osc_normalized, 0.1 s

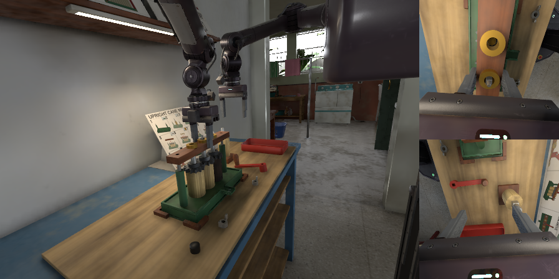R 480 -259 242, 0 0 -100, 100 -2 0, 85. L 474 10 193, 0 0 -100, -100 3 0, 43. Base. Camera 119 543 376, 51 -82 -26, -86 -50 -8

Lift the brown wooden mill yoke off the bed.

[0.000, 0.000, 0.000, 0.000, 0.000, 0.000, -0.55, 0.000, -0.002, 0.034, 0.000, 0.000, 0.000, 0.39, 0.000, 0.000, 0.000]
